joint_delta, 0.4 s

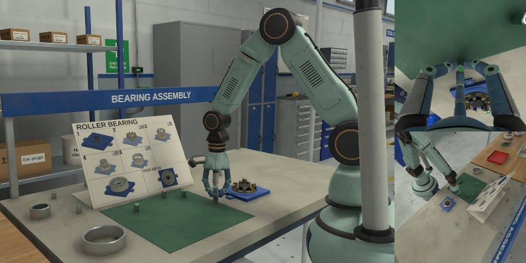R joints 3 23 122 1 30 66, 396 -21 915, -1 1 -100, 34 -94 -1, 15, tips 0 -15 147, 15 8 147, -13 7 147. Torso joints 294. Base. Camera -72 1038 1327, 45 -88 -17, -89 -46 1

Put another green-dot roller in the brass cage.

R539426517506558457485t500510496i490494496m509495495 B500500500
